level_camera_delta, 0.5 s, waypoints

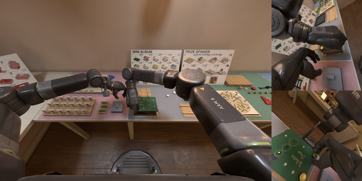R -2 522 317, -1 100 -1, 17 -1 -98, 24, tips 15 28 124, 24 66 126, 7 66 125, -10 40 66, -21 39 60. L -101 488 378, 0 100 0, -87 0 -50, 28, tips 15 -25 125, 24 -68 125, 6 -68 126, -10 -40 66, -21 -39 59. Base. Head 0 47. Camera 602, 0 75 66, 100 0 0

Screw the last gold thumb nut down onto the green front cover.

R502501502501500499491t500504500i500494500m500495500r500500500l500500500 L501500500499499500501t500500500i500500500m500500500r500500500l500500500 B500500500
